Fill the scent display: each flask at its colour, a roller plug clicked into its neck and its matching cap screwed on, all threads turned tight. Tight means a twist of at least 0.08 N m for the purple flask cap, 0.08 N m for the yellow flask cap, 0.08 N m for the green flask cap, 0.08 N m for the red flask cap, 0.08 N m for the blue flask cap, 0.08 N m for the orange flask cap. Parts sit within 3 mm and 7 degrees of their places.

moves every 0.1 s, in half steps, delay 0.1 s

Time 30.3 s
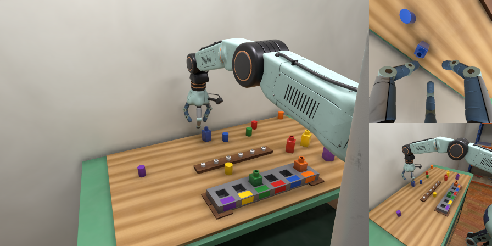C524 R516598477495599511414501449054t500465647i530518646m470518647e552524390

B500482499
B500486500
B500491500
B500495500
hold
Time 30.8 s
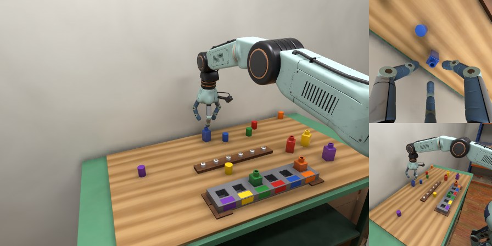C524 R524598479495599511414501449054t500465647i530518646m470518647e558524392

hold
hold
hold
hold
R496530499500498500500t500505500i496498500m504498500
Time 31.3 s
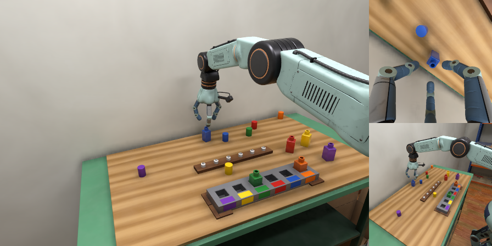C524 R524598479495599511414501449054t500465647i530518646m470518647e558524392

R494560498501494498500
R496562499t500505500i496498500m504498500
R498548499t500505500i496498500m504497500
R500526500t500505500i496498500m504497500
R501514498t500505500i496497500m504498500
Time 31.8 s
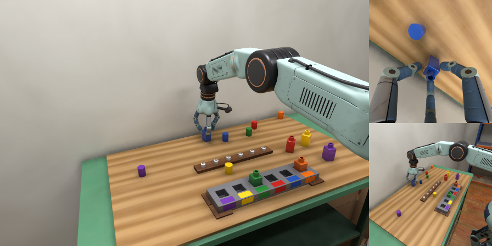C524 R523611479496599511416502446041t500473647i525515646m475514647e557530393

Rt500505500i496497500m504498500
Rt500505500i496497500m504498500
Rt500505500i496498500m504498500
Rt500505500i500501500m500500499
Rt500503498i496498498m505497498
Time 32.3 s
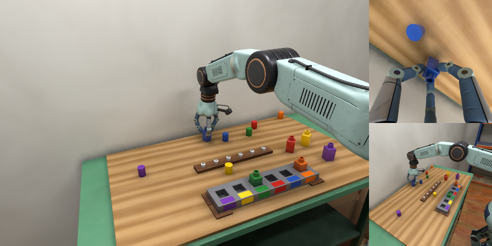C524 R523611479496599511416502446032t500479647i522512647m478513647e557529393

Rt500509496i488493494m513493494
Rt500513493i480488490m521489490
Rt500514493i479488489m521489489
Ri479490490
Ri480492490
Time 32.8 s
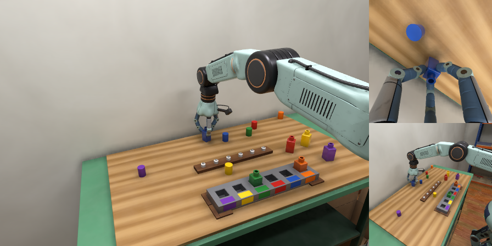C524 R523611479496599511416502446026t500482645i520509646m480511646e557529393

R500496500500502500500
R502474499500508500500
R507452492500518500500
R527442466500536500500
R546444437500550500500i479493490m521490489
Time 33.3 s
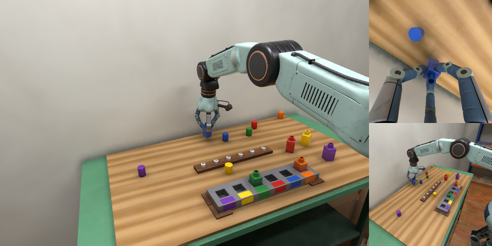C524 R526603476497599512409502460026t500482645i520510645m480511646e559518391

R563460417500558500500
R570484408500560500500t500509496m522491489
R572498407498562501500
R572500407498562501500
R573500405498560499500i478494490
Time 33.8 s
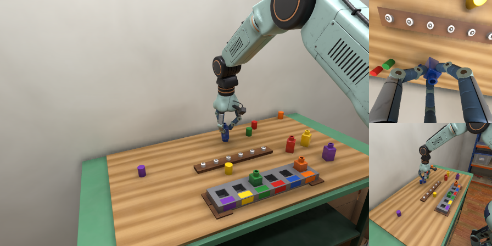C524 R544598452503599512401501515025t500484644i520510645m480510646e567488376

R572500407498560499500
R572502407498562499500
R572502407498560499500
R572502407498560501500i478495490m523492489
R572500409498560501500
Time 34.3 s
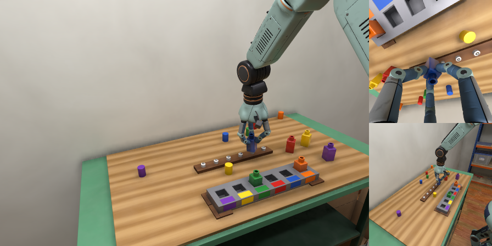C524 R564598426509599509425501566025t500484644i520510645m479510646e575474363

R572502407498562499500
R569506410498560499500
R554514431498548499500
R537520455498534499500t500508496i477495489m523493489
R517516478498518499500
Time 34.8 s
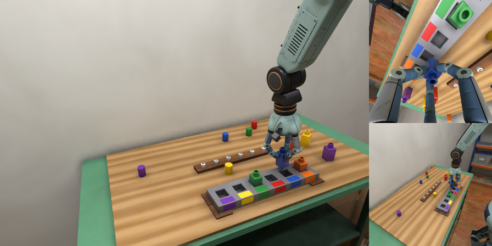C524 R580601406511599503464501593024t500485644i519510645m479511646e581468355

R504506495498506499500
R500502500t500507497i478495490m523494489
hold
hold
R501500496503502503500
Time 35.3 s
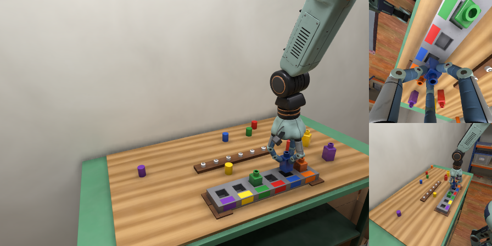C524 R581602405512599502466502594025t500485644i519511646m479511646e581468355

R502502492506504506500i477495489m524494489
R503502489508506507500t500506497
R502504488508506507500
R500506494
R501510498
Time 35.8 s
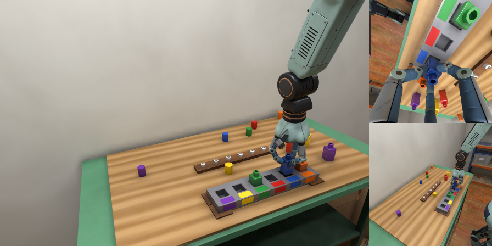C524 R581603403507599508471494595025t500485644i519511646m480511646e583466353

R500512500i477496489
R500510500m524494488
R500510500t500505498
R500510500
R500512500
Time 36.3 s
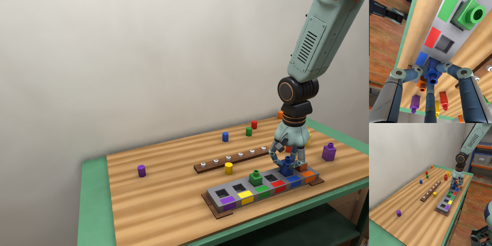C524 R581606403507599508471494595025t500485645i520511646m480512646e582468356

R500510500
R500510500t500504498
R501510498
R501510498
R500510500m525494488
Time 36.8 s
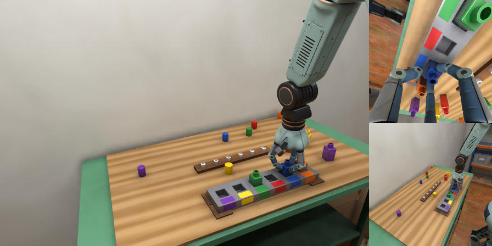C524 R581609403507599508471494595025t500485645i520511646m480512646e582470358

R500512500
R500510500
R499510498m525494488
R499514498t500503499
R500498500500500500500i477496490
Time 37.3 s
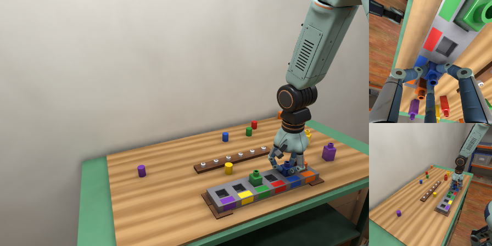C524 R581611403507599509471494595025t500485644i519511645m479512646e582470360

Rt500510495i482490491m521488490
Rm520488490
hold
Rm520490490
hold
R499500498t500506497i488495495m513494495
Rt500501499i498499499m502499499
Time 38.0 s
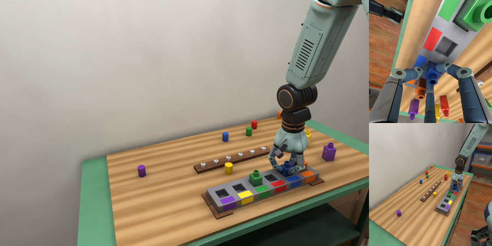C524 R581610403507599508470494595024t500485645i520510645m479511646e582470359

R501498498t500498500i501501500m499501500
Rt500496500i503502500m497502500
R500496500t500489501i507504500m494504500
R500490500t500484502i512508501m489507500
R500478500t500486501i508506501m492506500
